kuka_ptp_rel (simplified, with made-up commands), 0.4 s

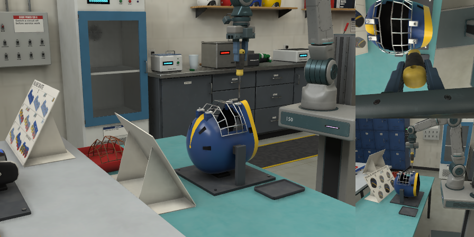R joints -7 4 -24 105 2 70 75, 452 -109 1217, 0 0 -100, -100 3 0, 31. Torso joints 595. Base. Camera 1641 933 1331, -63 -75 -22, -77 64 -1

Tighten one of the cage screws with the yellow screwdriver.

PTP_REL {A1 2.71, A2 -0.16, A3 2.66, A4 0.17, A5 -0.31, A6 -0.24, A7 -49.16}
GRIP(21.6)
